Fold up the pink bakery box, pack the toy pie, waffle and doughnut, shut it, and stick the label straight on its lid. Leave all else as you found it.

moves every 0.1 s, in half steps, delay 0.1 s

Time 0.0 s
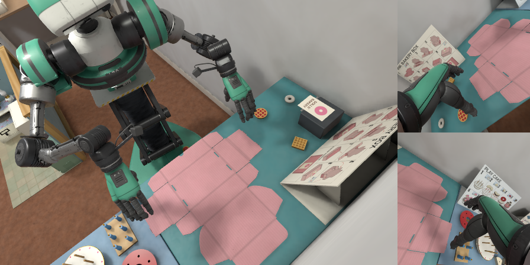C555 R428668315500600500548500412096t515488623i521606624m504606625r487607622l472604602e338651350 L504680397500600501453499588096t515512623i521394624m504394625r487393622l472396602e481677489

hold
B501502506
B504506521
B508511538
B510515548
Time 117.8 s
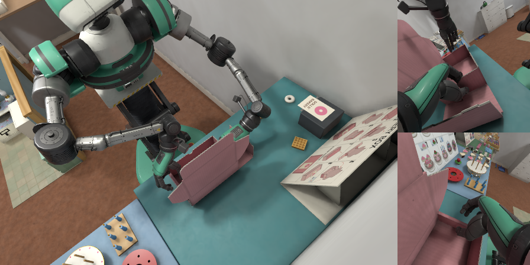C555 R444700338524595480421507439036t515521624i523572625m506572625r490540566l479539560e376630342 L488715376466594491574533558000t516459623i524447626m506448626r490457556l478458551e495670468

R479442484509442483500t500502500i500499500m500499500l500501500 L500510500i500499500m500499500
R477458484499422490500t500506499i500497500m500498500e387464487 L498506500t500501500i499498500m499498500
R479478486492408497500t500497500i500499500m500500501r500500501l500500501e387472497 L500498502t500501499i499498499m499498499
R483484487488404499500e388484507 L502486502t500502499i500498499m499498499
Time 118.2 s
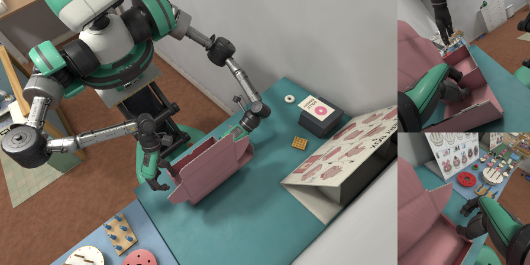C555 R440691336538593496452516414030t515526624i523571625m506570625r490540566l479539559e356624338 L488715375466594490575533558001t516461624i524445626m507446627r490457556l478458551e495670468

R483488489484404499500e389490515 L500456502502498502500t499509500i500491499m500491499r500500503l500501503
R485490491484406497500 L500414504502496502500t499515501i500487500m500486500r500501504e522474518
R488494495484406497500 L509404511506478501500t499518501i500483500m500483500r500502507l501502506e528470542
R494496499482404496500 L529416516512446501500t500511500l500501503e526468576
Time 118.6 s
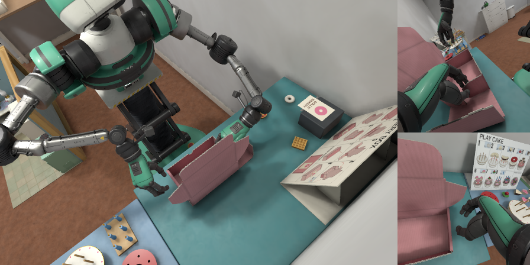C555 R437688334535593513520506402032t515523624i523570625m506570626r490540566l479539560e333621341 L488706376466594491573532560017t515469624i524437625m506437625r490458558l478459553e498667470

R500502500481412494500 L538442521516430503500i500494500r500500504l500500503
R504504502483428491500 L536458519514436503500r500500502l500500502
R506508503487436491500e496488502 L529468516512444503500r500500502
R506508503489442491500e510480497 L527470512510448503500
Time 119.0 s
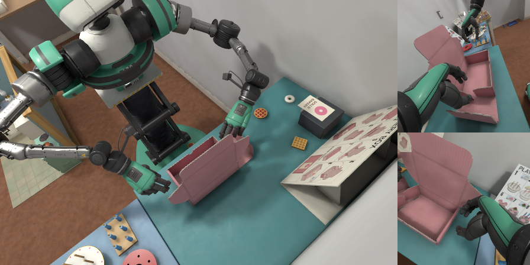C555 R436687335528594521575493434032t515523624i523570625m506570626r490540566l479539560e323620344 L495692379470595487541525588039t515480624i524426625m506426625r490459564l478460557e502660486

R508508501487450491500e514492495 L525472512510452501500r500500502l501500501
R510510503487454493500e513518493 L523476512510456501500
R511508507489454493500e508542495 L521474510510458501500
R511512509487448491500e510558495 L521478510510456505500l500501501
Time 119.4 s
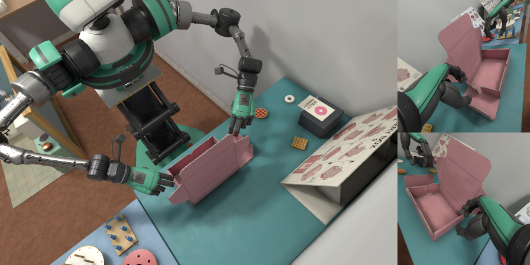C555 R438689336525594522593483468032t515523624i523570625m506570626r490540566l479539560e325619343 L501686382475595484506518598040t515480624i524426625m506426625r490459566l479460559e504654496

R513512511485438487500e518568497 L523480512513448509500
R515518515483430487500 L525488514517440515500
R519526514481422484500 L523494512518434523500
R521540516479416484500 L519510510519430533500
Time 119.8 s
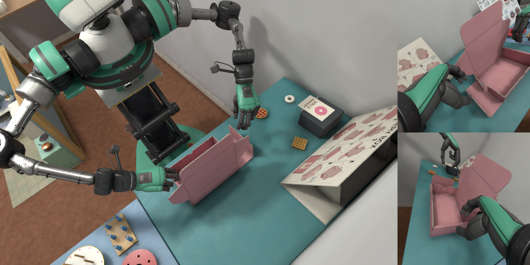C555 R440692338522595523596475513032t515523624i523570625m506570626r490540566l479539560e329632342 L506681385475595484468507595040t515480624i524426625m506426625r490459566l479461560e505648499

R515560513485436487500 L517520509517426539500
R508574505493466493500e546536500 L517524509518426543500
R502556502 L513526511518426543500
R500522500498498500500 L511524511518426543500
